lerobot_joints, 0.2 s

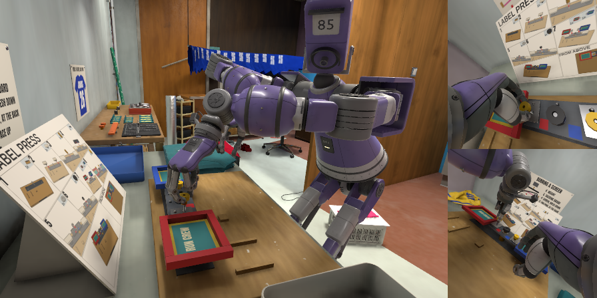R joints 148 34 -114 138 41 -80 116, 486 -40 159, 29 11 -95, 96 -2 29, 36, tips 15 21 124, 24 72 126, 6 72 126, -10 40 66. L joints 123 21 -89 72 54 -79 74, 693 94 116, 0 0 -100, -94 -34 0, 17, tips 16 -30 124, 22 -63 124, 7 -61 125, -10 -43 56. Torso joints 325. Base. Camera 916 589 390, -53 -80 -29, -84 54 3
{"right_j1.pos": 147.7, "right_j2.pos": 34.4, "right_j3.pos": -113.8, "right_j4.pos": 137.5, "right_j5.pos": 41.5, "right_j6.pos": -79.7, "right_j7.pos": 116.3, "right_grip.pos": 37, "right_thumb_x.pos": 15.0, "right_thumb_y.pos": 21.2, "right_thumb_z.pos": 123.9, "right_index_x.pos": 24.2, "right_index_y.pos": 71.9, "right_index_z.pos": 125.5, "right_middle_x.pos": 6.4, "right_middle_y.pos": 72.4, "right_middle_z.pos": 125.6, "right_ring_x.pos": -10.0, "right_ring_y.pos": 40.4, "right_ring_z.pos": 66.1, "left_j1.pos": 123.1, "left_j2.pos": 20.9, "left_j3.pos": -89.4, "left_j4.pos": 71.8, "left_j5.pos": 54.2, "left_j6.pos": -79.1, "left_j7.pos": 74.1, "left_grip.pos": 18, "left_thumb_x.pos": 16.0, "left_thumb_y.pos": -30.1, "left_thumb_z.pos": 124.4, "left_index_x.pos": 22.4, "left_index_y.pos": -63.1, "left_index_z.pos": 124.3, "left_middle_x.pos": 6.9, "left_middle_y.pos": -60.9, "left_middle_z.pos": 124.7, "left_ring_x.pos": -10.1, "left_ring_y.pos": -42.8, "left_ring_z.pos": 55.8, "t1.pos": 324.6, "forward.pos": 0.0, "left.pos": 0.0, "turn_left.pos": 0.0}

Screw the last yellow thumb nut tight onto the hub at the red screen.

{"right_j1.pos": 147.7, "right_j2.pos": 34.3, "right_j3.pos": -113.8, "right_j4.pos": 137.5, "right_j5.pos": 41.5, "right_j6.pos": -79.7, "right_j7.pos": 116.3, "right_grip.pos": 38, "right_thumb_x.pos": 15.3, "right_thumb_y.pos": 21.3, "right_thumb_z.pos": 124.0, "right_index_x.pos": 24.1, "right_index_y.pos": 71.8, "right_index_z.pos": 125.5, "right_middle_x.pos": 6.4, "right_middle_y.pos": 72.3, "right_middle_z.pos": 125.6, "right_ring_x.pos": -10.0, "right_ring_y.pos": 40.4, "right_ring_z.pos": 65.4, "left_j1.pos": 122.6, "left_j2.pos": 20.9, "left_j3.pos": -89.5, "left_j4.pos": 71.7, "left_j5.pos": 53.8, "left_j6.pos": -78.8, "left_j7.pos": 74.5, "left_grip.pos": 2, "left_thumb_x.pos": 16.0, "left_thumb_y.pos": -50.1, "left_thumb_z.pos": 117.4, "left_index_x.pos": 21.7, "left_index_y.pos": -53.6, "left_index_z.pos": 121.2, "left_middle_x.pos": 6.3, "left_middle_y.pos": -51.9, "left_middle_z.pos": 120.8, "left_ring_x.pos": -10.0, "left_ring_y.pos": -42.4, "left_ring_z.pos": 56.0, "t1.pos": 324.6, "forward.pos": 0.0, "left.pos": 0.0, "turn_left.pos": 0.0}
